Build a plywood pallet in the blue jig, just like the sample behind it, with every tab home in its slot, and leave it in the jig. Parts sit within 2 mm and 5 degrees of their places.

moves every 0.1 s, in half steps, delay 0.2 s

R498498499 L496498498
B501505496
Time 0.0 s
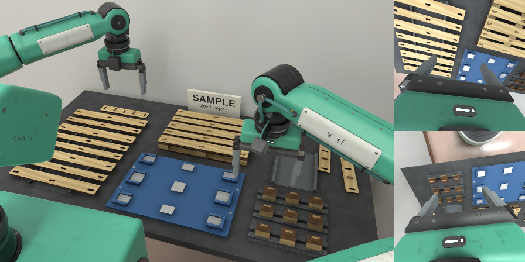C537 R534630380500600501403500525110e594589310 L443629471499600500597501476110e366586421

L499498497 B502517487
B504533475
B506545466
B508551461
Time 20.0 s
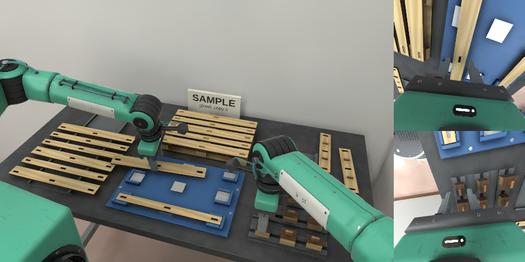C537 R539670382500600500530500596039e568601294 L466674441502598521480521404045e374605445

L498512504
L498502499
hold
L496500498500500500460
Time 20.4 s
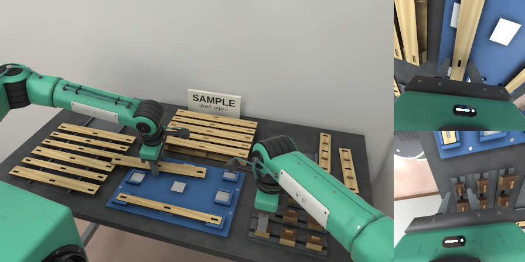C537 R539670382500600500530500596039e568601294 L467679442501598520480519404045e375608445

L498500499500500500460
L498498499500500500465
hold
L498494499
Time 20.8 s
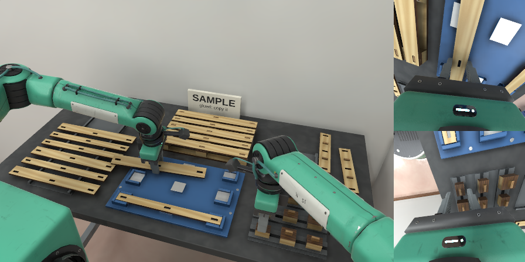C537 R539670382500600500530500596039e568601294 L466680442501598520480519404035e375608445

L498478499
L500458494498500499500
L518450473494504500500
L536454450487508501500e539482490
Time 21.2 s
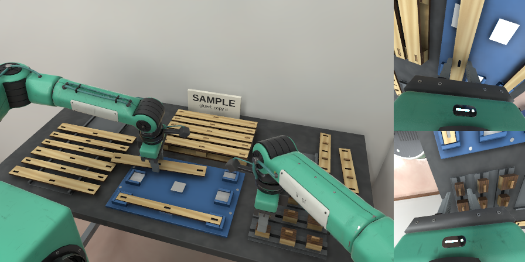C537 R539670382500600500530500596039e568601294 L467677442501598520480519404035e375608445

L553472431481510503500e561494484
L559492425480510502500
L552516433482508501500
L539530449487506499500
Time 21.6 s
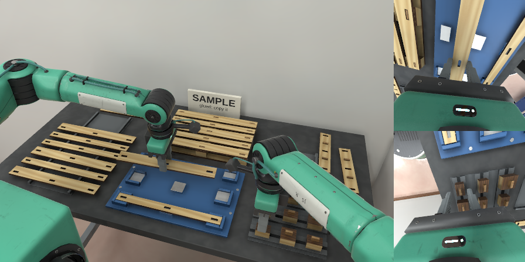C537 R539670381500600500530500596039e568601294 L476669430500600509474509404035e383604443

L520536472492504499500
L505532489
L499518497
hold
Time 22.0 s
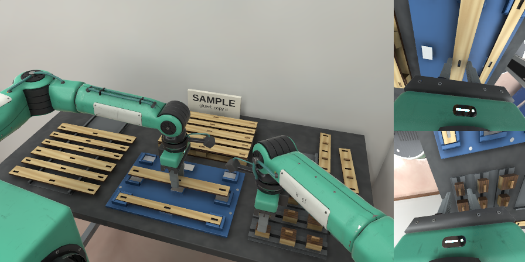C537 R539670382500600500530500596039e568601294 L483676421500600500470500404035e392611440

hold
hold
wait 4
L496502498
L496504498
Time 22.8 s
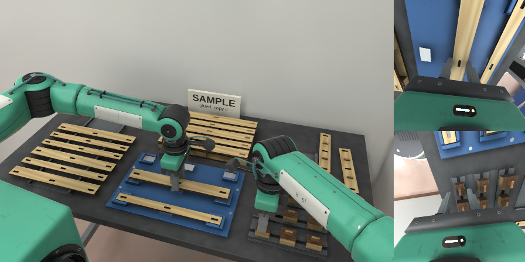C537 R539670382500600500530500596039e568601294 L483677421500600500470500404035e392612440

L498504499
L498502499
L498502499
L496504498
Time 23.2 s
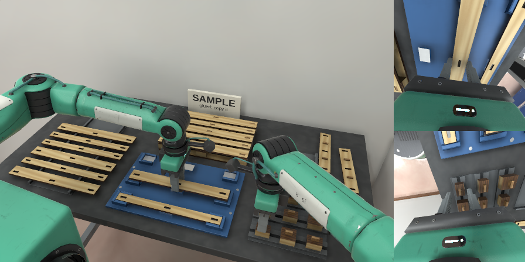C537 R539670382500600500530500596039e568601294 L483679421500600500471500404035e392613440

L496506498
L498508499
L498506499
hold
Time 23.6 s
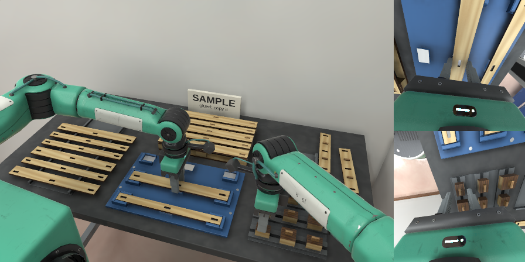C537 R539670382500600500530500596039e568601294 L483680421500600500470500404035e392614440

hold
L498504499501500498510
hold
hold
hold
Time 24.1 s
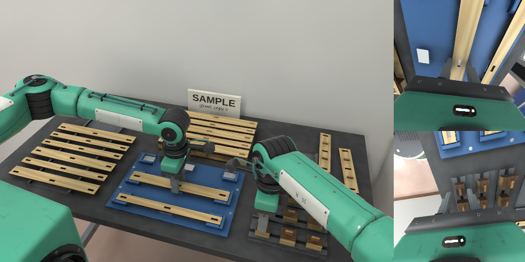C537 R539670382500600500530500596039e568601294 L483680421500600500470500404039e393614440

Re500500506 L496484498e503486499
L494460500
L478448512500500500489
L450454531
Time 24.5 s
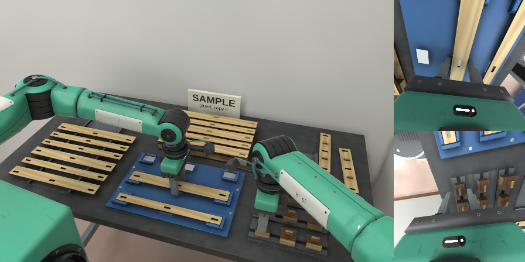C537 R539670382500600500530500596039e568601294 L483680421500600500470500404045e392613440

L425468549
L412484556e415490523
L406496559e407496520
L406498559e410496514
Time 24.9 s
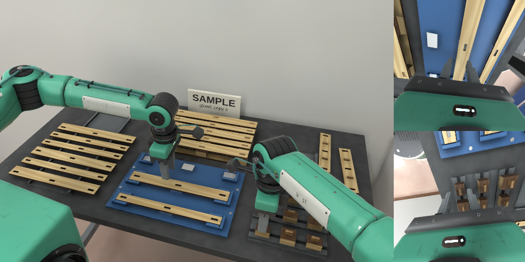C537 R539670382500600500530500596039e568601294 L474671427500600500470500404034e382608443

L406498560
L406498560
L406498560
L406498559
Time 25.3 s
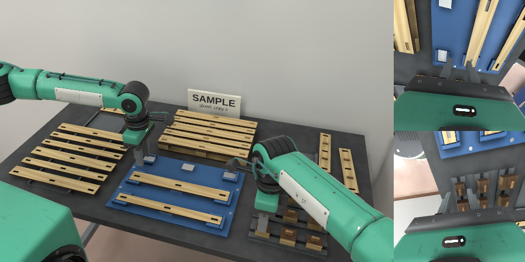C537 R539671382500600500530500596039e568602294 L454670440500600500470500405034e361607447

L406498559e419498492
L406498559e420494489
L406498560502500501500
L406500560
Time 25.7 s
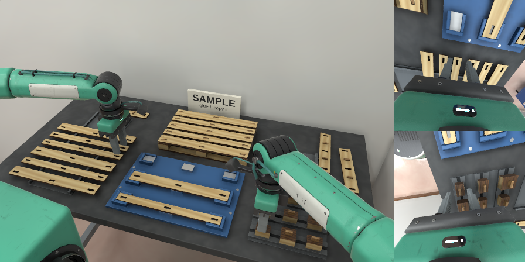C537 R538670382500600500530500596039e568602294 L434670454500600500470500404034e341608447

L406500559
L409504557e441500480
Re500500506 L427514545
Re500492504 L455526529e477514493
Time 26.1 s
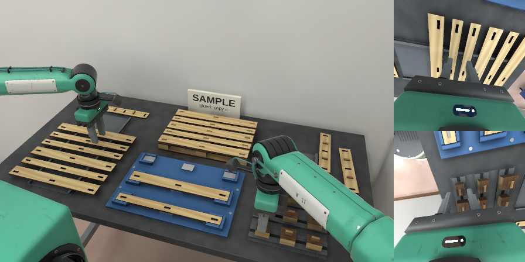C537 R538670382500600500530500596039e568601294 L414670467500600500470500404034e324608443

L479526513
L490518502
hold
hold
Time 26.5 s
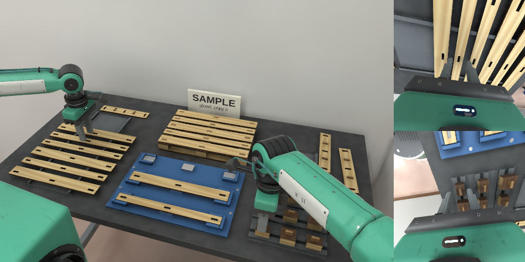C537 R538670382500600500530500596039e568601294 L403675474500600500470500405034e317610440

hold
hold
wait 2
L501500498
hold
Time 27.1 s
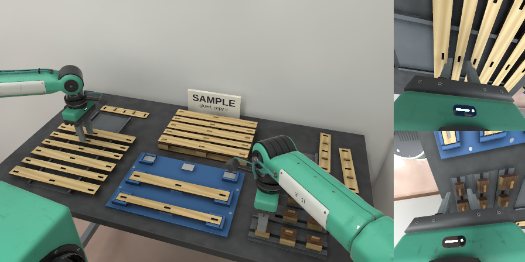C537 R538670382500600500530500596039e568601294 L403676475500600500470500404034e317610440

hold
L499498497
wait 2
L498514499
L500528500
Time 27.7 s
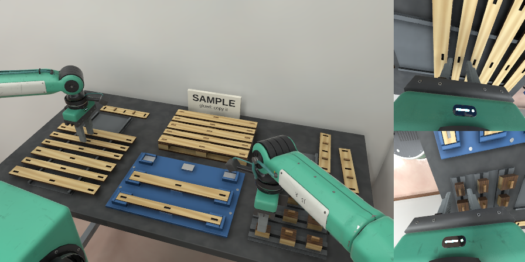C537 R538670382500600500530500596039e568601294 L403676474500600500470500404034e317610440

L500526500
L500514500
hold
hold
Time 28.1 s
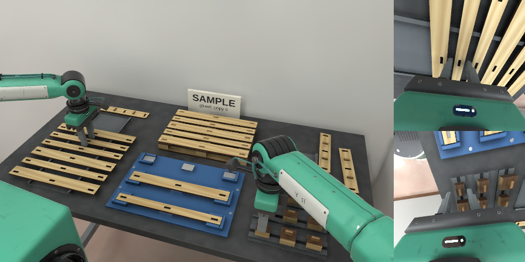C537 R538670382500600500530500596039e568601294 L403681475500600500470500404034e317612440

L498498499500500500466
hold
L499498497
hold
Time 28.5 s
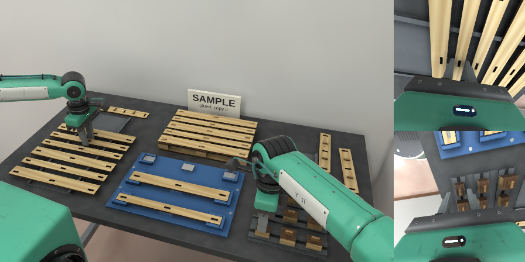C537 R538670382500600500530500596039e568601294 L403681475500600500470500404024e317612440

L498494499
L499474497
L507454494
L537450485
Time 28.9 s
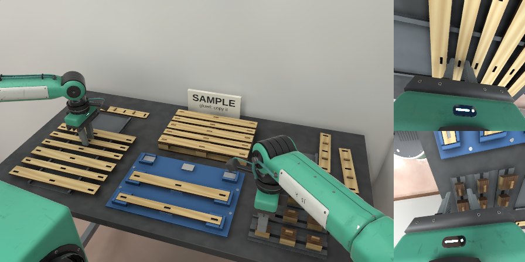C537 R538670382500600500530500596039e568601294 L403680475500600500470500404024e317612440

L567460474e559478520
Re500498504 L590478466
L599490461
L599496459
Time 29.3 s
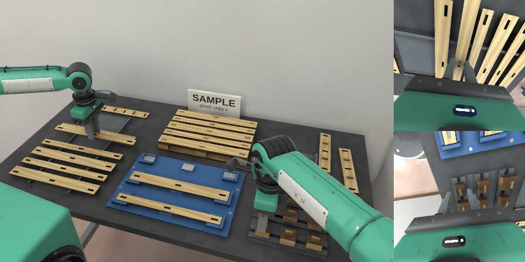C537 R538671382500600500530500596039e568602294 L413671471499600500470500404024e323608442

L599502461
L600498462
L601496460
L599498459
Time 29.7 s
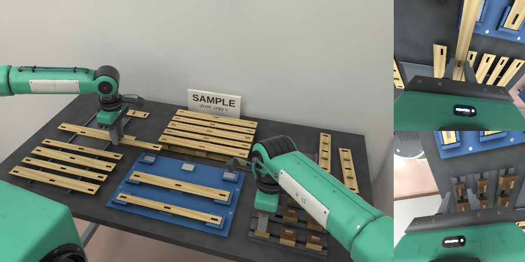C537 R538670382500600500530500596039e568601294 L436671462499600500470500404024e342607447

L599498461e597502497
L599498461e599498491
L599498461e601500486
L599498461
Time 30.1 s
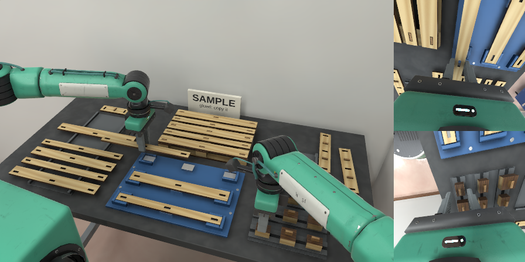C537 R539670382500600500530500596039e568601294 L458671454499600500470500404024e363608447

L598498463
L591506464
L580516468
L552528478e559518477
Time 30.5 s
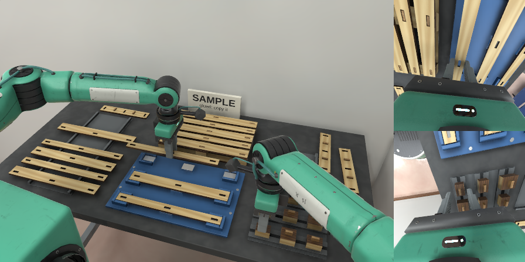C537 R539670382500600500530500596039e568601294 L480671446499600500470500404024e385609443

L522532490e529514488
L503522497
hold
hold
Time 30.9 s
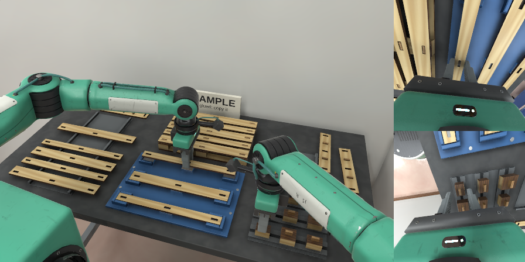C537 R539671382500600500530500596039e568601294 L490677442499600501470501404024e397612438

hold
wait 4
L496498498
L496498500
hold
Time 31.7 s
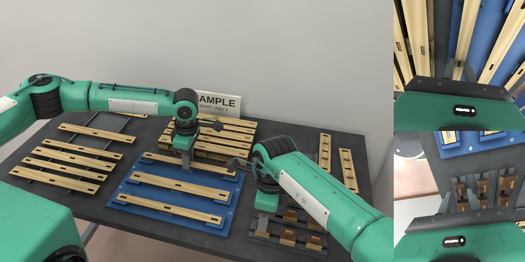C537 R539670382500600500530500596039e568602294 L490678442500600501470501404024e397612438

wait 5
L497498497
L499500497
L499502497
L498504499
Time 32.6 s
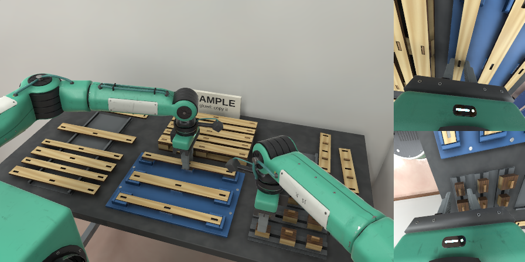C537 R539670382500600500530500596039e568602294 L490678442500600501470501404024e397612438

L496502498
L496502498
L498506499
L498508499
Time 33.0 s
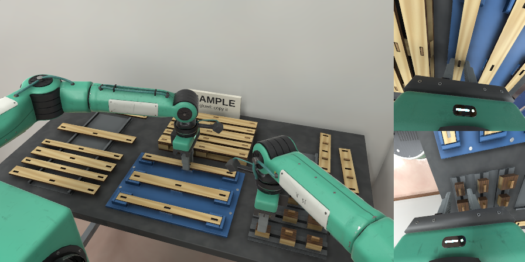C537 R539670382500600500530500596039e568602294 L490679442500600501470501404024e397613438

L498506499
hold
L496502498
hold
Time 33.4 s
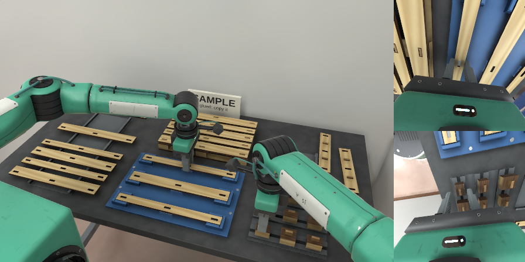C537 R539670382500600500530500596039e568601294 L490680442500600501470501405024e397614438

R498502499
R500526500501502498500
R501546503
R499538502
R497518501
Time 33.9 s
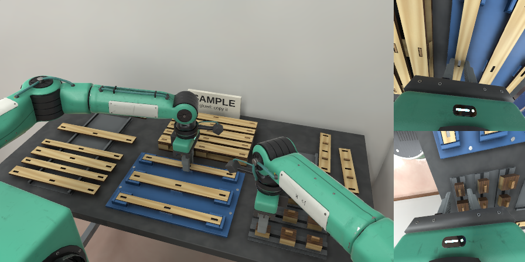C537 R539673382500600500530500595039e568602294 L490680442500600501470501405024e397614438

R498504499
hold
R498496499501500498461 L496502498500500500510
hold
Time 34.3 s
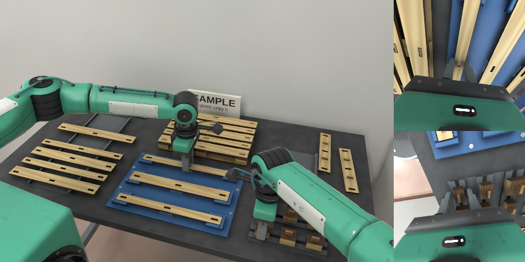C537 R539679382501600500530500595039e568604296 L490680442500600501470501405024e397614438

hold
hold
R498494499 L498494499
R496476498 L498474499
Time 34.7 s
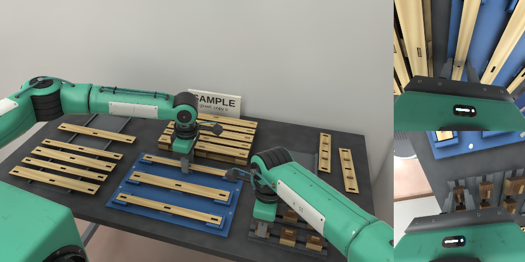C537 R539679382501600500530499595024e568604296 L490681442500600501470501405034e397614438

R492458499e499484502 L498452499
R470448505e498476514 L496432498
R444450514 L492420499
R421468523 L476420501
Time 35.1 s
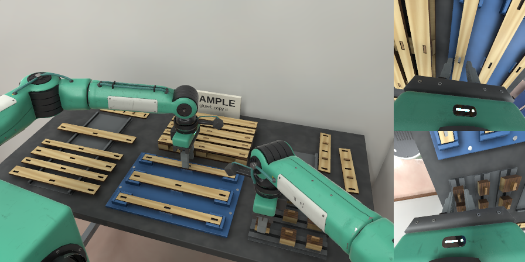C537 R538673382501600500530499595024e568602295 L490674442500600501470501405034e397611438

R406486528 L456430506
R400498528e487480583 L427456509e434474524
R400498528e483480588 L403480509e413484527
R400498528e478482590 L394492510e402496527
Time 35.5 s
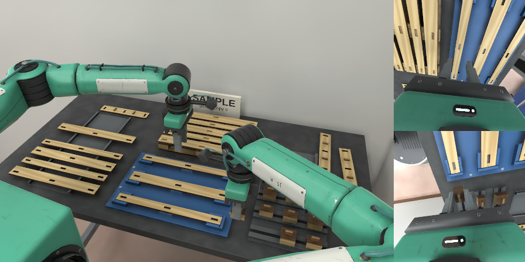C537 R520667388501600500530499595024e567598306 L483658442500600501470501405034e391603440

R400498528e472486592 L394494510e405498521
R402498528e467488595 L394494510
R402498528e461488594 L392494509
R400498528e454492596 L392496509
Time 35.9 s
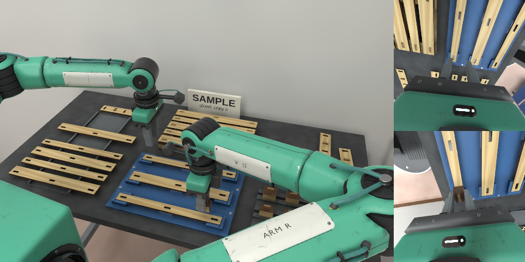C537 R499667394501600500530499595024e563593326 L461656445500600501470501405034e370601446

R400498528e448492593 L393496512
R402498528e443492591 L393494512
R402500527e438496587 L394494510
R402498528e433496583 L397494509
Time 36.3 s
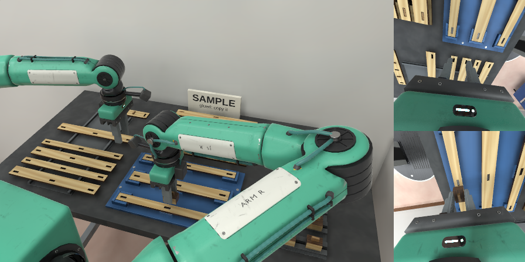C537 R477667401501600500530500595024e553590347 L438656448500600501470501404034e348600447

R402498527 L401494509
R407504526 L420494506
R416512524 L445496503
R444522516 L473498502
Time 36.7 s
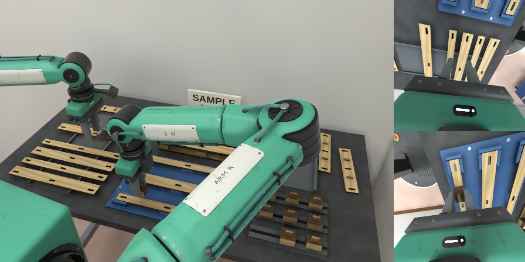C537 R456668407501600500530500595024e538589365 L416654450501600500470501404034e326601443

R474528506
R494520500
hold
hold
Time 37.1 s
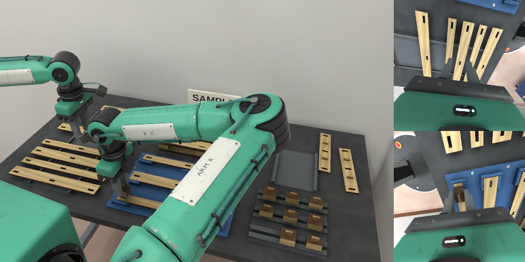C537 R445673411501600500530500595024e528592375 L411654451500600500470500405034e319602440

L499498497
hold
hold
hold
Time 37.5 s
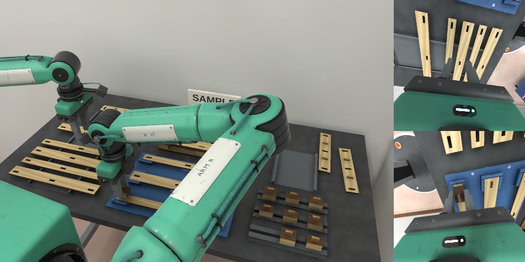C537 R445673411501600500530499595024e528593376 L411654451500600500470500404034e319602440

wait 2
R502500496 L504498495
hold
L503498497
hold
R501498498
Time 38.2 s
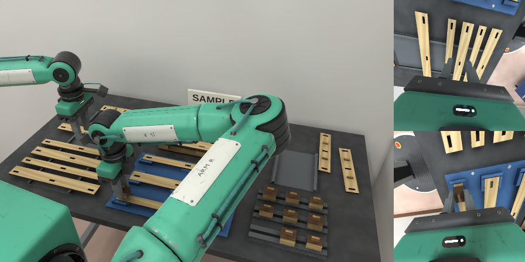C537 R446673411501600500530499595024e528593375 L411654451500600500470500404034e319602441

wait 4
R499502497
R499506497
R499508497
hold
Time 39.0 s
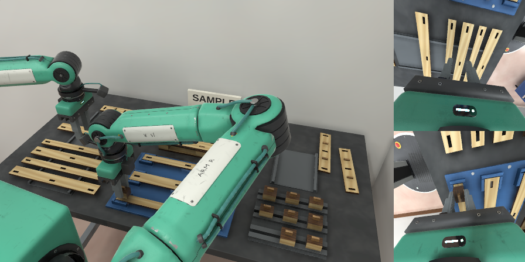C537 R445674411501600500530499595024e528593376 L412654451500600500470500404034e319602441

R501504498
R501504498
R501508498
R501510498
